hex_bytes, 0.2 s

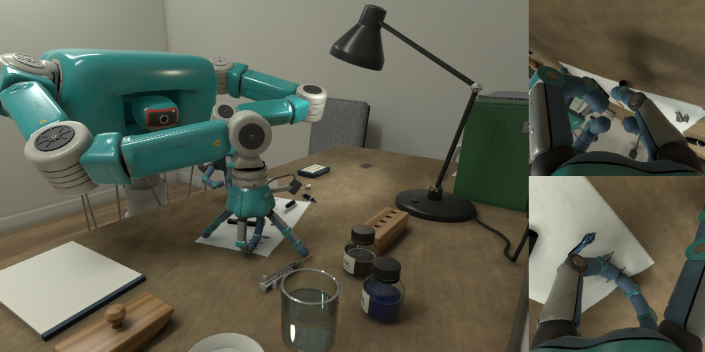R -24 315 546, 1 100 0, -37 0 -93, 1, tips 0 -7 112, 96 0 108, 0 7 112, -96 0 108. L -83 285 753, 13 72 -68, -14 70 71, 6, tips 0 0 123, 20 0 91, 0 -19 91, -19 0 91. Camera 315, 0 31 95, 100 1 0

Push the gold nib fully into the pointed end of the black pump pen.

800800800800800800FFF8008187E27D28008288007D47D682E800827800800800800800800F43800800800800800800800800800800800800
